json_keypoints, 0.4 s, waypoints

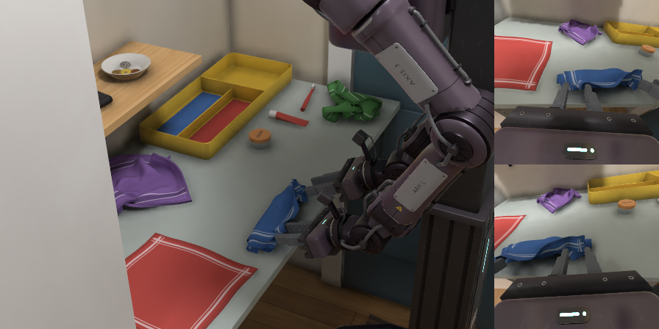R 218 -65 41, 90 11 -43, 10 -99 -4, 31. L 200 109 40, 90 -11 -42, -10 -99 4, 30. Base. Camera -323 1167 995, 42 -72 -55, -88 -48 -3
{"right": {"points": [110.1, -77.3, 92.3, 215.4, -39.5, 42.1, 220.4, -89.7, 40.1]}, "left": {"points": [91.7, 121.4, 90.8, 197.1, 83.6, 41.0, 202.0, 133.8, 38.8]}, "base": [0.0, 0.0, 0.000]}

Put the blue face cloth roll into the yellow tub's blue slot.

{"right": {"points": [119.0, -82.5, 126.3, 210.6, -23.6, 58.5, 227.9, -112.2, 65.4]}, "left": {"points": [107.2, 152.2, 147.5, 197.5, 97.3, 75.9, 209.6, 183.9, 78.1]}, "base": [0.0, -0.1, 0.000]}
